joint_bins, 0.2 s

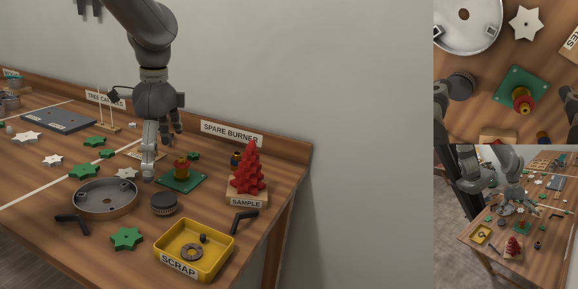R joints 16 18 5 118 -15 51 -56, 520 -85 894, 1 1 -100, 84 55 1, 152, tips 0 -89 176, 30 125 157, 0 88 178, -30 122 159. Torso joints 685. Camera 65 -576 1239, 74 52 -43, 59 -80 5

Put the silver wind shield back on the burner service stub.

141 111 144 153 129 118 55 255 128 128 128 128 128 128 128 128 128 128 128 128 128
